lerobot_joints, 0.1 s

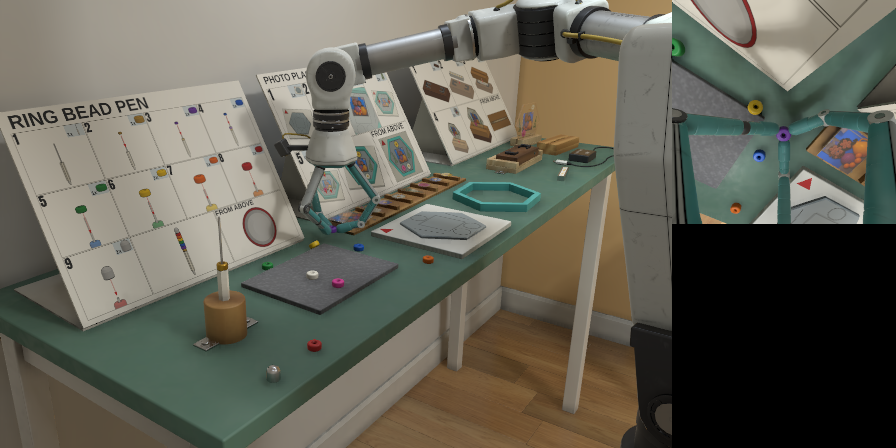R joints 101 28 -108 76 -81 77 -58, 620 -84 -2, 0 0 -100, 24 -97 0, 14, tips 0 -13 167, 11 7 167, -11 7 167. Torso joints 294. Camera -145 643 410, 68 -65 -34, -70 -72 0
{"j1.pos": 101.5, "j2.pos": 27.9, "j3.pos": -107.8, "j4.pos": 75.6, "j5.pos": -80.7, "j6.pos": 77.4, "j7.pos": -57.8, "grip.pos": 8, "thumb_x.pos": 0.0, "thumb_y.pos": -13.4, "thumb_z.pos": 166.7, "index_x.pos": 11.4, "index_y.pos": 6.7, "index_z.pos": 167.0, "middle_x.pos": -11.3, "middle_y.pos": 6.8, "middle_z.pos": 166.9, "t1.pos": 294.0}

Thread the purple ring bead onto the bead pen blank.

{"j1.pos": 105.0, "j2.pos": 24.4, "j3.pos": -106.6, "j4.pos": 78.1, "j5.pos": -78.3, "j6.pos": 80.1, "j7.pos": -47.8, "grip.pos": 0, "thumb_x.pos": 0.0, "thumb_y.pos": -11.2, "thumb_z.pos": 165.8, "index_x.pos": 8.9, "index_y.pos": 5.2, "index_z.pos": 165.6, "middle_x.pos": -8.8, "middle_y.pos": 5.3, "middle_z.pos": 165.5, "t1.pos": 294.6}
